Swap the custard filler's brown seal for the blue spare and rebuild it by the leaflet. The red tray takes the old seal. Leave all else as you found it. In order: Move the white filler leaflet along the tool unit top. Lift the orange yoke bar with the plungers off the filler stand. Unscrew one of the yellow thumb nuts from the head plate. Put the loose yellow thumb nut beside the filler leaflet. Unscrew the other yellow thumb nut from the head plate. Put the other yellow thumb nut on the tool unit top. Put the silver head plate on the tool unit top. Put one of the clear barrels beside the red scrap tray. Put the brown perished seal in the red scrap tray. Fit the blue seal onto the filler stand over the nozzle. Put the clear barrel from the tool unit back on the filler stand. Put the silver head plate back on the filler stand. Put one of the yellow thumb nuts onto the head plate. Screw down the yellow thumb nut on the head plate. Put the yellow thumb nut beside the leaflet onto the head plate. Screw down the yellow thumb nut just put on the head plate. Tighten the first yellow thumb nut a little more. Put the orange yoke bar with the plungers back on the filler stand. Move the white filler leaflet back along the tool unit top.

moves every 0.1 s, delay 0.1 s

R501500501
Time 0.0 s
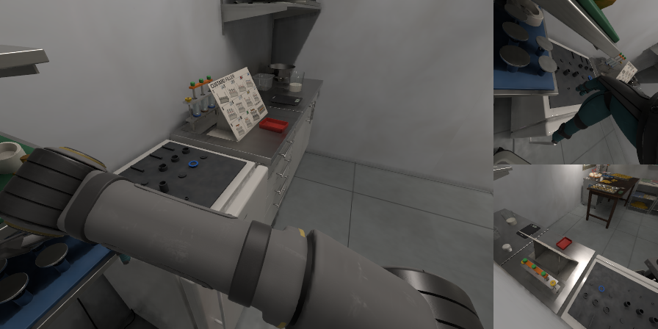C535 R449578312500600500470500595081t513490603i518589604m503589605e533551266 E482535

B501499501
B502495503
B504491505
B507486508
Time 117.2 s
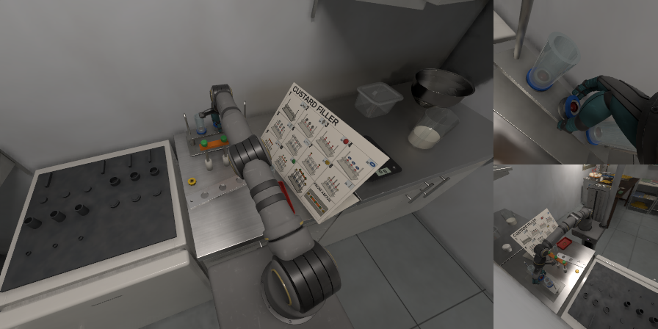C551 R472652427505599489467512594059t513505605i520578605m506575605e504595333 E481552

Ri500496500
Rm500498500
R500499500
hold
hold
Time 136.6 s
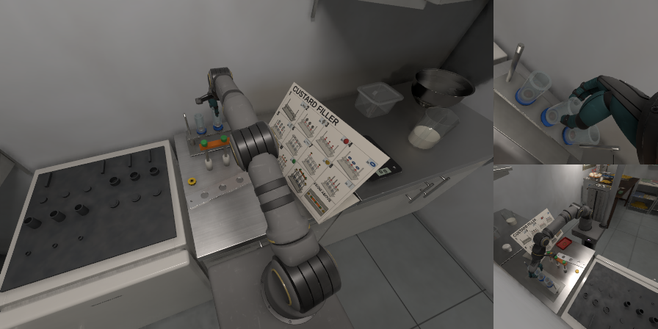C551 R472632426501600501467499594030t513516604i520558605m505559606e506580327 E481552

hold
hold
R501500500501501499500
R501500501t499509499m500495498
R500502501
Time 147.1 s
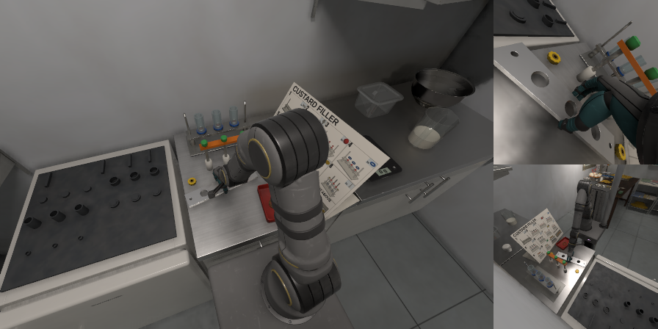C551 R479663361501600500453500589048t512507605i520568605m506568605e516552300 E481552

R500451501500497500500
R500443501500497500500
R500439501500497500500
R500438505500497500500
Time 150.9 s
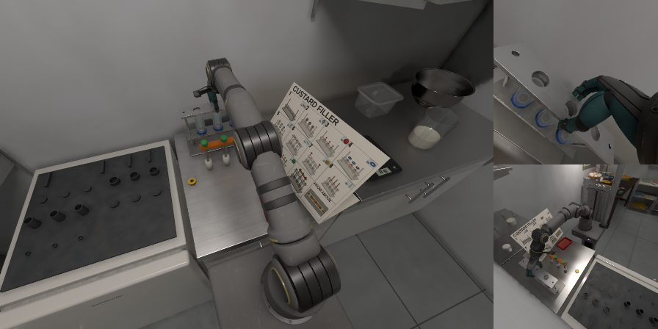C551 R472626427502600501468499595048t513507605i520568605m505568605e507579328 E481552

R501499500498501502500
hold
hold
hold
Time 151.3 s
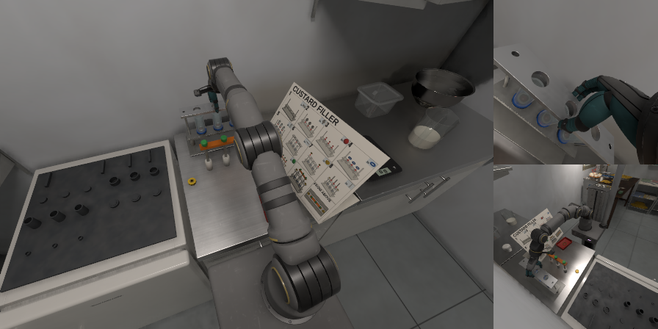C551 R472626427501600500469500595048t513507605i520568605m505568605e508580328 E481552

hold
hold
R501498499501500499500
R501498499501499498500
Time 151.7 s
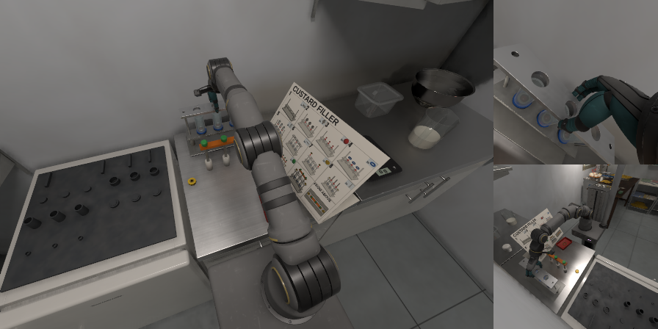C551 R472626427501600500469500595048t513507605i520568605m505568605e508580328 E481552

R501498499501499498500
hold
hold
hold
R501503500
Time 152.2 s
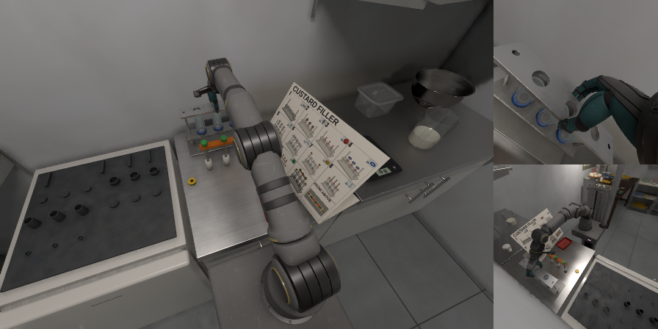C551 R472626427503600501468500595048t513507605i520568605m505568605e507579328 E481552

R501509499
R501512499500501499500
R501511499t500520498i499490499m500490498
R501507500t500507500i500497500m500497500
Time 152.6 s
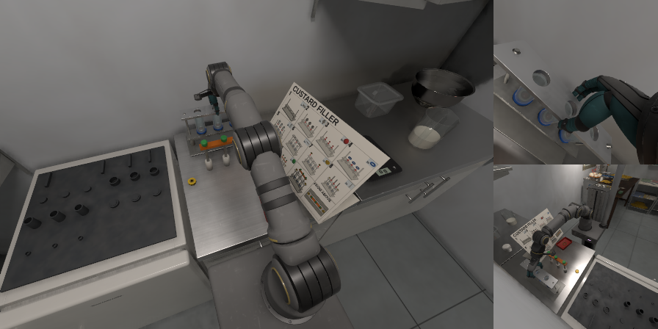C551 R472629426503600501468500595048t513507605i520568605m505568605e507579328 E481552

Rt500499500i500501500m500501500
Rt500499500i500501500m500501500
Rt500499500i500502500m500502500
Rt500498500i500502500m500502500
Rt500495500i500506500m500506500
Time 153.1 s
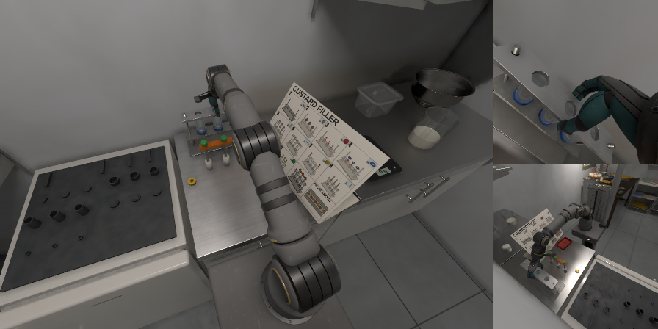C551 R472630427504600501469500595054t513504605i520571605m506571605e507580328 E481552

Rt500491500i500510500m500510500
Ri500511500m500511500
Ri500507500
hold
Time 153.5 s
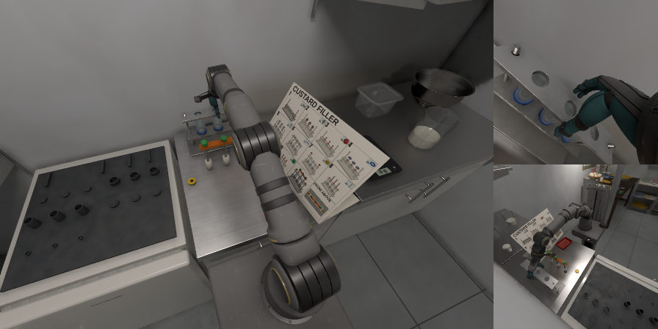C551 R472630427504600501469500595074t513496605i520582605m506582606e507580328 E481552

hold
hold
Rt500501500
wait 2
R500489500
R499480498501499501500t500502500i500498500m500498500
R495476486501497501500t500508500i500492500m500492500
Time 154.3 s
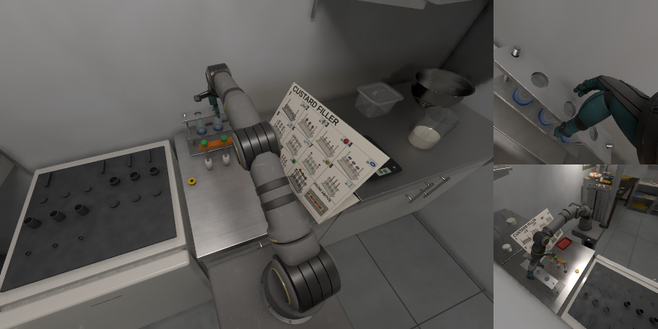C551 R472627426503600501468500595073t513497605i520582606m506583605e507579328 E481552

R490480470501495501500t500511500i500489500m500488500
R485487455501493501500t500511500i500489500m500488500
R482494447501491501500t500510500i500490500m500490500
R481498443500490501500t500505500i500498500m500497500
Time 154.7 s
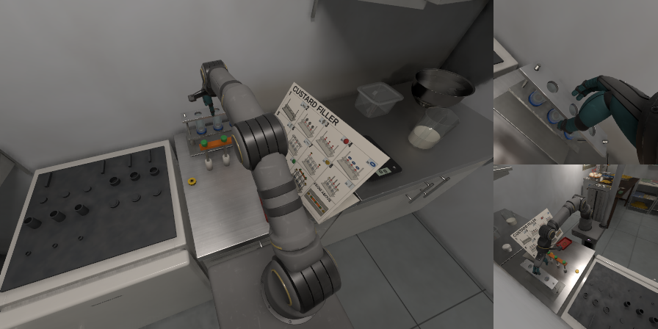C551 R467622413502600503461497592048t513509605i520569606m506569606e508565316 E481552

R480500443500490501500t500499500i500499500m500498500
R481500443500490501500t500499500i500499500
R481500443500490502500t500508499i500494499m500494499
R481500443499490502500t500501500i500498500m500498500
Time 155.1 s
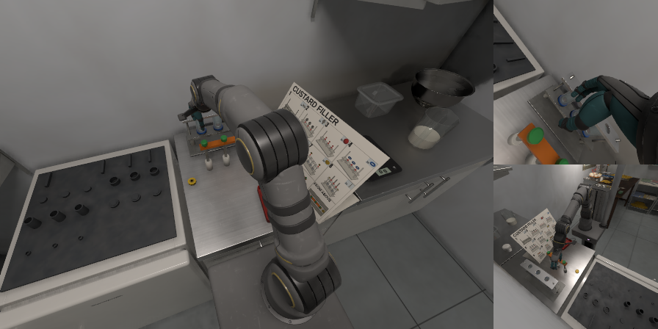C551 R459622392499600505450496586043t513511605i520567605m506567605e511554303 E481552

R481503445499490501500t500504500i500498500m500497500
R481512448500491501500t500499500i500501500m500502500
R483524454500492501500
R488538465499494501500t500499500
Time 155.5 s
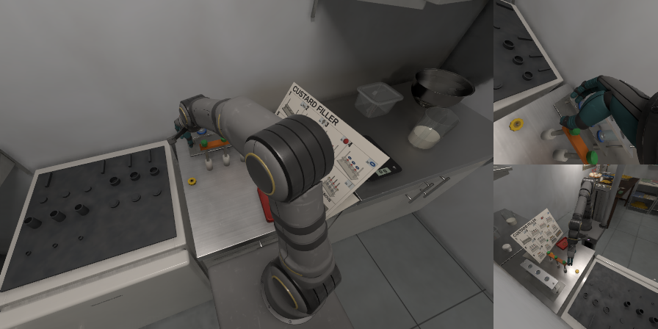C551 R452626373497600505440494580040t513513605i520565605m506566605e514550294 E481552

R493548478499496501500
R497555489
R500556497
R501555500500500500500
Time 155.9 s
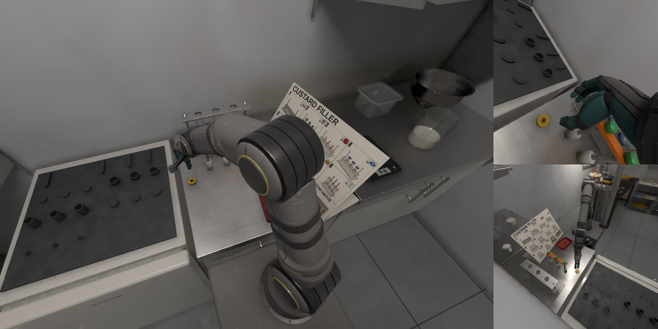C551 R450642367496600504437494578041t513513605i520566605m506566605e511551296 E481552

R501551500
R500541500
R501530500
R501517501
